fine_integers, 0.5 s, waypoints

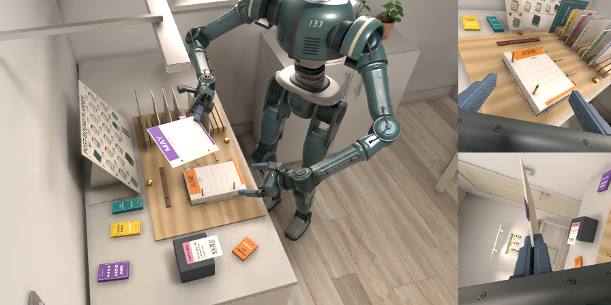R 573 -78 302, 83 56 1, 29 -41 -86, 3. L 548 146 149, 24 -85 -46, -95 -30 7, 110. Base. Camera 1266 677 1199, -53 -46 -72, -67 74 2
57280,-7827,30241,-16428,3737,-11707,267,54772,14611,14895,18358,-12798,10457,11000,0,0,0

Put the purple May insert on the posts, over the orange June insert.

46595,-1524,15209,-14253,10207,-11786,22,54782,14597,14874,18357,-12797,10461,11000,7,-12,3
